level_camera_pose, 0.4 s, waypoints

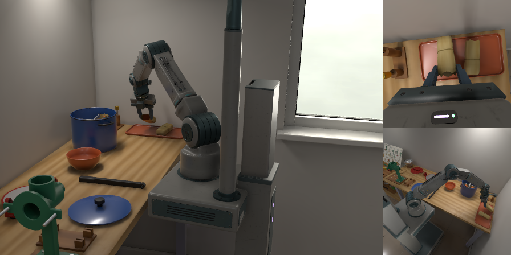R -214 650 2167, 10 92 38, 97 -1 -25, 45. Base. Camera 1590, 0 31 95, 100 -1 0
R447662792510592538597499475045 B500500500

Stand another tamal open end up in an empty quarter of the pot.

R436638785499596529582518445035
